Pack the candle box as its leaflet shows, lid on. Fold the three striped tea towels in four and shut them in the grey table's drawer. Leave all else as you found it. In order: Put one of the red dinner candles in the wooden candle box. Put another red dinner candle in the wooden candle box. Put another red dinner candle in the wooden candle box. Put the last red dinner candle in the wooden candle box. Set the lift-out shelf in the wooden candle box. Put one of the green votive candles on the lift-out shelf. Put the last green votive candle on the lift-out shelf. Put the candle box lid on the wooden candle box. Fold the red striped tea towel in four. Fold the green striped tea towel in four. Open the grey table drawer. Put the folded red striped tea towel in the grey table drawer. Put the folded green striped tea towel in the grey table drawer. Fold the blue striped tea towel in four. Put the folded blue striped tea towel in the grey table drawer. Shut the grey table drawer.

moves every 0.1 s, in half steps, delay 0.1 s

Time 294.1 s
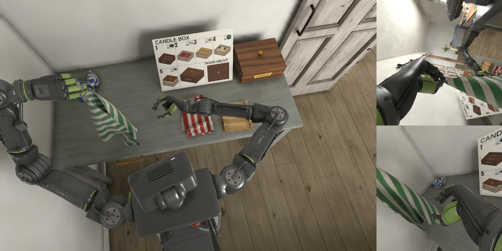C567 R454753367417536457454500589036t515521625i524572625m506572625r490540566l478540559e580733350 L406671350553563557415544530000t517453622i524447625m505452622r490457556l478458551e357710291

hold
hold
hold
hold
hold
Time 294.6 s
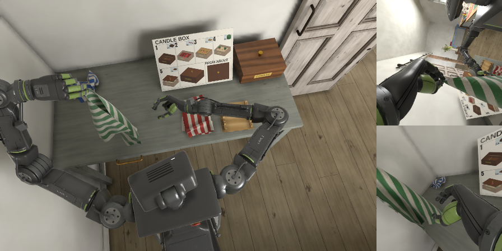C567 R454753367417536457454500589036t515521625i524572625m506572625r490540566l478540559e580733350 L406671350553563557415544530000t517453622i524447625m505452622r490457556l478458551e357710291

hold
hold
hold
hold
hold
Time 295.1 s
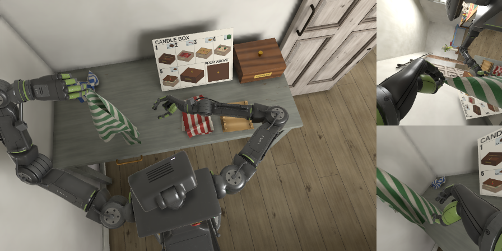C567 R454753367417536457454500589036t515521625i524572625m506572625r490540566l478540559e580733350 L406671350553563557415544530000t517453622i524447625m505452622r490457556l478458551e357710291

hold
hold
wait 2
L503500499500498500500
L502504501500496500500
L501510503497492501500
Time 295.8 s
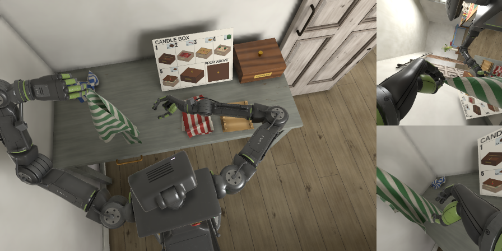C567 R454753367417536457454500589036t515521625i524572625m506572625r490540566l478540559e580733350 L406671350552563558415544529000t517453622i524447625m505452622r490457556l478458551e357711291

L501516503497488501500
L502522505496486500500
L501526507495486502500
L501524507495484502500
L503524508495484502500
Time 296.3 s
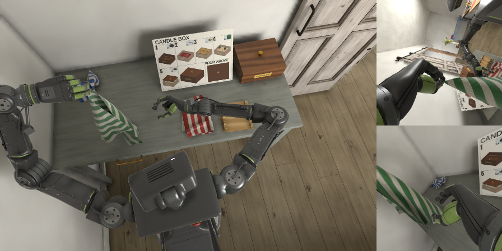C567 R454753367417536457454500589036t515521625i524572625m506572625r490540566l478540559e580733350 L405677352544566561412544517000t517453622i524447625m505452622r490457556l478458551e354714287

L501522507495484502500
L502520505496488500500
L501512503498492499500
L502506501500494500500
hold
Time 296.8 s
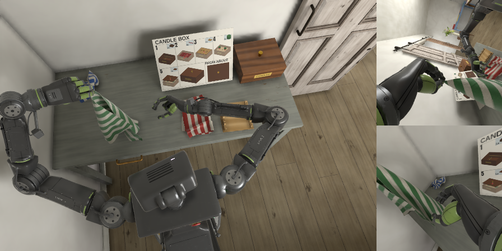C567 R454753367417536457454500589036t515521625i524572625m506572625r490540566l478540559e580733350 L405683354537568563410544505000t517453622i524447625m505452622r490457556l478458551e352716283

hold
hold
hold
hold
hold
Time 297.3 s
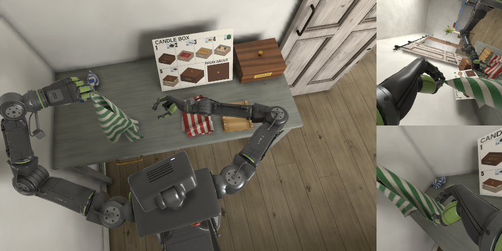C567 R454753367417536457454500589036t515521625i524572625m506572625r490540566l478540559e580733350 L405683354536568563410544504000t517453622i524447625m505452622r490457556l478458551e352717283

hold
hold
hold
hold
hold
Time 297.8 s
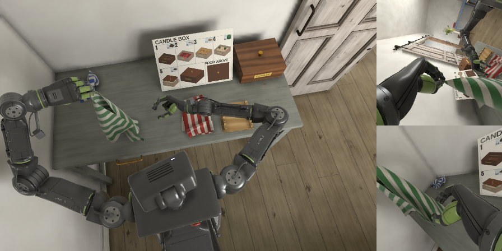C567 R454753367417536457454500589036t515521625i524572625m506572625r490540566l478540559e580733350 L405683354536568563410544504000t517453622i524447625m505452622r490457556l478458551e352717283

hold
hold
hold
hold
hold
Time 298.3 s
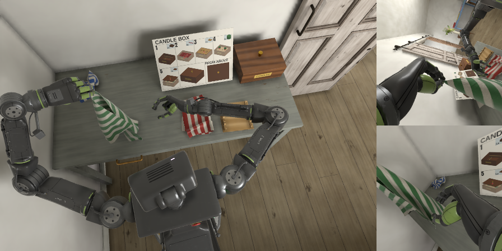C567 R454753367417536457454500589036t515521625i524572625m506572625r490540566l478540559e580733350 L405683354536568563410544504000t517453622i524447625m505452622r490457556l478458551e352717283

hold
hold
hold
hold
hold
